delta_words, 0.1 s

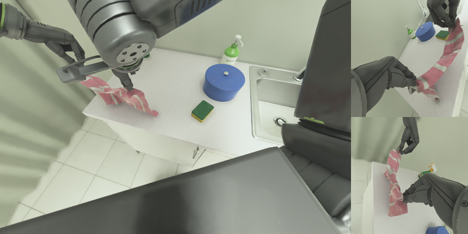R -126 232 242, -2 100 3, -49 -4 87, 0, tips 12 33 106, 21 41 105, 7 42 106, -8 36 47, -18 35 43. L -296 229 331, 2 100 3, -75 4 -66, 0, tips 12 -32 106, 20 -42 106, 6 -43 107, -9 -36 47, -18 -35 43. Camera 1390, 0 86 52, 100 0 0

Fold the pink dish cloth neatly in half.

R left 9 up 27 near 34 ccw 5t502523492i496490496m497490495r500500500l501499501 L left 23 up 27 near 53 tipnear 1 ccw 1t502478492i498509496m498510495r500501500l500500500
